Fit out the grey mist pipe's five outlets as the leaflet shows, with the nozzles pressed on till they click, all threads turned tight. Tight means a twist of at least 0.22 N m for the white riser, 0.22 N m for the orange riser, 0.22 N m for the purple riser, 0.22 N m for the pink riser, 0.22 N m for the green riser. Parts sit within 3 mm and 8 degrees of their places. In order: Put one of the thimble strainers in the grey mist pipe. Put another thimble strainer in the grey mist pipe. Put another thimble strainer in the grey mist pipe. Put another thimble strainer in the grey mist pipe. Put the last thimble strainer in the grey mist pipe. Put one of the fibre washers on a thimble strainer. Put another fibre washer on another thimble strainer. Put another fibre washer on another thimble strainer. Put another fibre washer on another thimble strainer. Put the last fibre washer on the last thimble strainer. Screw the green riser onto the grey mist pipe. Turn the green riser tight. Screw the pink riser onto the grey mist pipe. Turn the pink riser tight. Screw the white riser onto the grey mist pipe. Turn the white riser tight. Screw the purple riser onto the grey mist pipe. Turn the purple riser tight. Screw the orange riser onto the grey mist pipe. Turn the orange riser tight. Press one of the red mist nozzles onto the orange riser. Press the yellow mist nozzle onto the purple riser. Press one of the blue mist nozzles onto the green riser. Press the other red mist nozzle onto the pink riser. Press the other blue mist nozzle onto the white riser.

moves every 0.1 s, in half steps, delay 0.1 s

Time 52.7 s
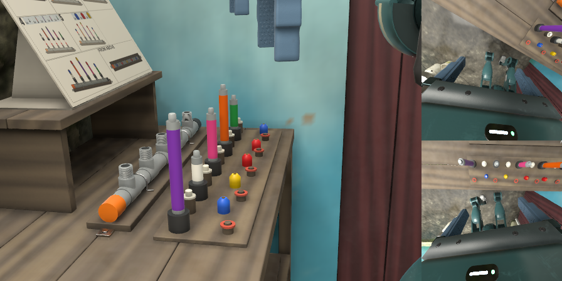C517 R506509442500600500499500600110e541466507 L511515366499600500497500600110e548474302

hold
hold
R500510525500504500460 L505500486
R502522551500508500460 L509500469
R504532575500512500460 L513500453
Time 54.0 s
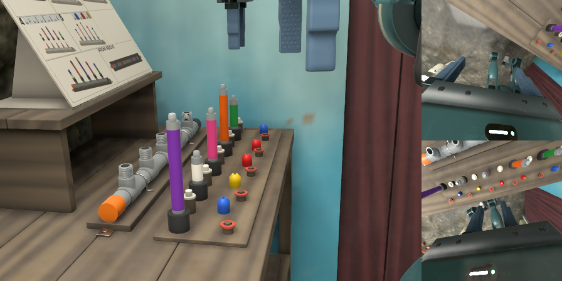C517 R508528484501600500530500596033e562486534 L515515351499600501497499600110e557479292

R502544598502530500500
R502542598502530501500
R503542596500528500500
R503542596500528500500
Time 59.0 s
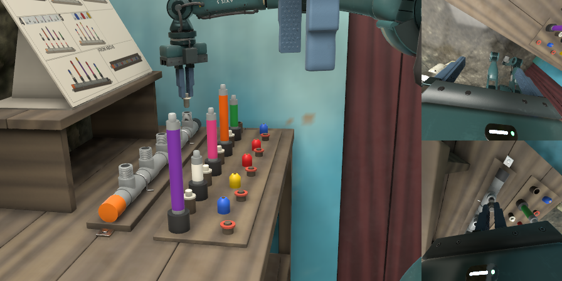C517 R478563545501600500587499549011e552501533 L515515351499600500497500600110e556479292

hold
R500502500
hold
hold
hold
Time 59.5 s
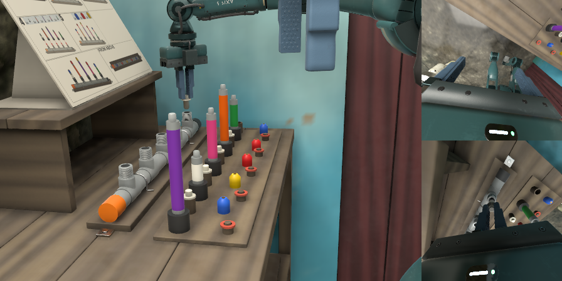C517 R478564545501600500587499549011e552501533 L515515351499600500497500600110e557479292

R500504500
R500508498
R500516498
R500524500
R500528500
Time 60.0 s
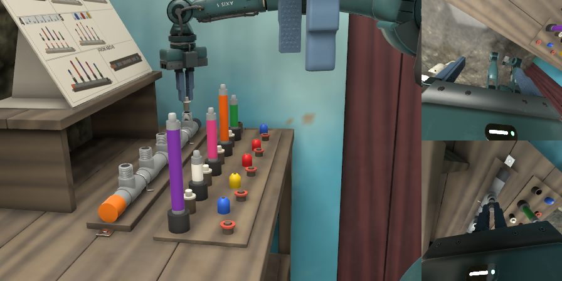C517 R478566545501600500587499549011e551502533 L515515351499600500497500600110e557479292

R500526500
R500518500
R500510500
hold
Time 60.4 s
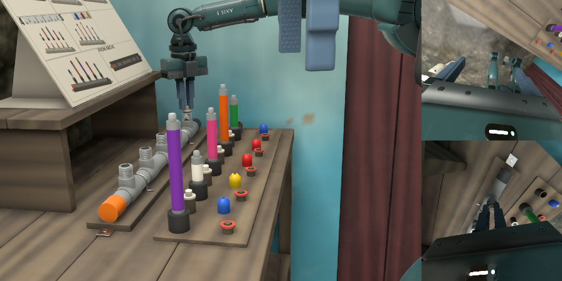C517 R478571545501600500587499549011e551504532 L515515351499600500497500600110e557479292

R500502500
hold
hold
R500500500500500500515
hold
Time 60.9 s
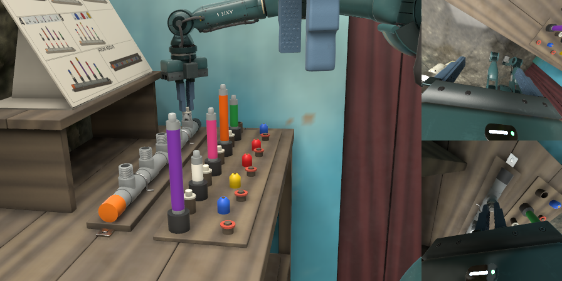C517 R478572545501600500587499549011e551504532 L515515351499600500497500600110e557479292

hold
hold
hold
hold
R502482500
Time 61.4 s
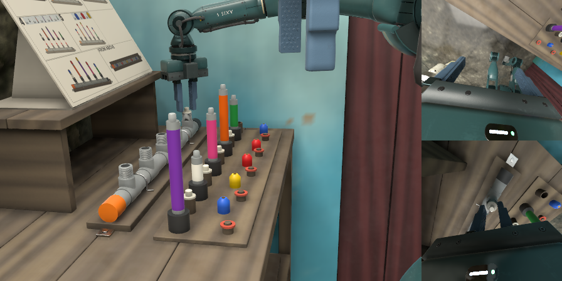C517 R478572545501600500587499549026e551504532 L515515351499600500497500600110e556479292

R505466497
R521462486
R537468476
R555484466
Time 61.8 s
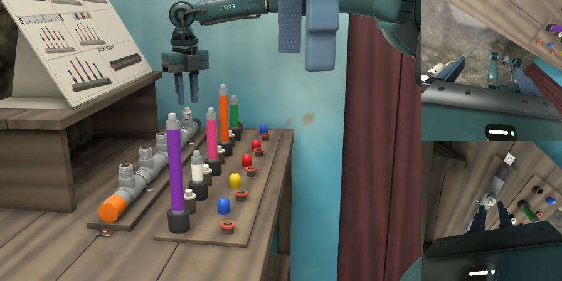C517 R480566544501600500587499550026e554502534 L515515351499600500497500600110e556479292

R568504458
R571526455
R567542454
R558552459
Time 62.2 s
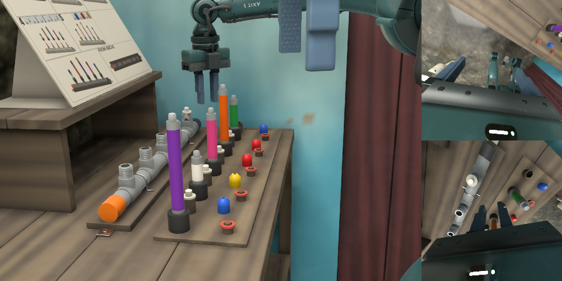C517 R494566535500600501587499549026e568504541 L515515351499600500497500600110e556479292

R549556465
R532546478
R514532490
R503518495
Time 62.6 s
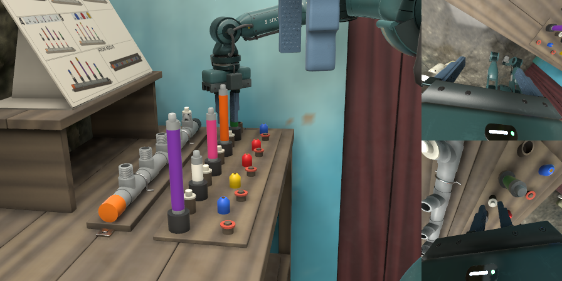C517 R504577528501600501587499549026e576508543 L515515351499600500497500600110e556479292

R500508500
hold
R500500500
hold
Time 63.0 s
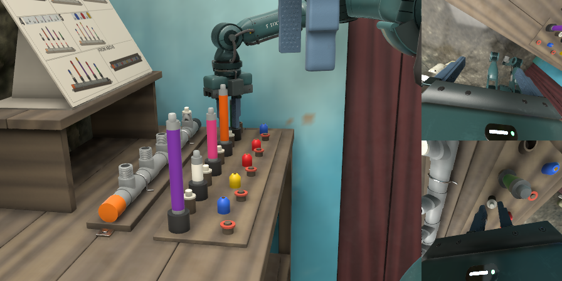C517 R505580527501600500587499550026e576508543 L515515351499600500497500600110e556479292

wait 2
R500508500
R502516500
R502516500
R500512500
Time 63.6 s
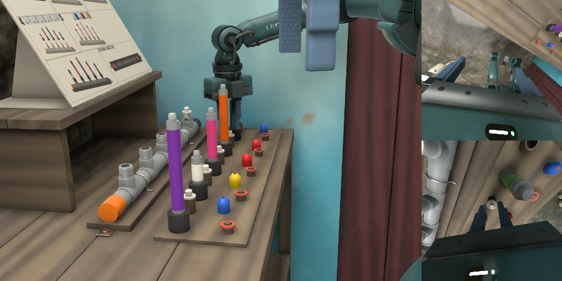C517 R505582527501600500587499549026e576508543 L515515351499600500497500600110e557479292

hold
hold
R500500500500500500483
hold
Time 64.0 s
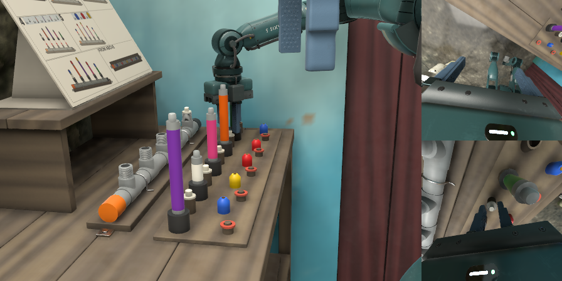C517 R505583527501600500587499550026e575509543 L515515351499600500497500600110e557479292

hold
hold
hold
hold
R500490500
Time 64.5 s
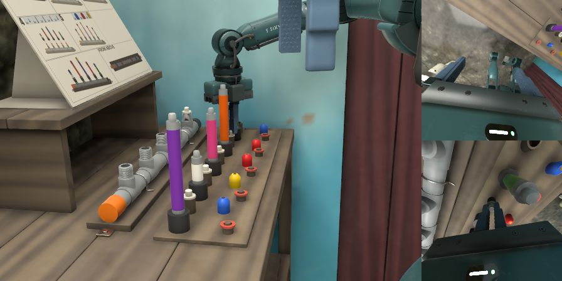C517 R505583527501600500587499550011e575509543 L515515351499600500497500600110e557479292

R500478500
R500466500
R498456499
R484444496e491484496
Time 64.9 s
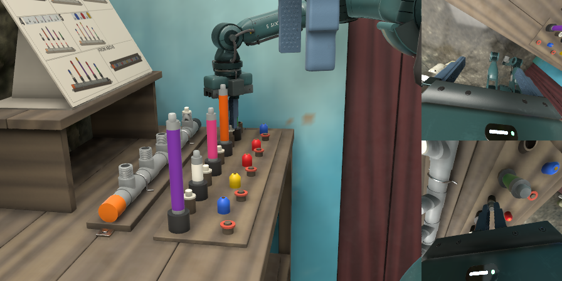C517 R505579527501600500587499549011e576508543 L515515351499600500497500600110e556479292

R467436494e471474491
R446436489
R431438486
R419448483
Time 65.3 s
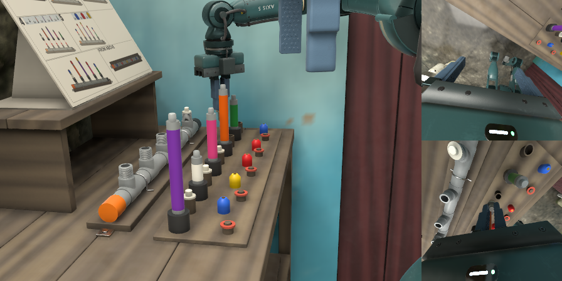C517 R498566526501600500587499549011e571504541 L515515351499600500497500600110e556479292

R415464482
R418486484
R428506485
R450522490
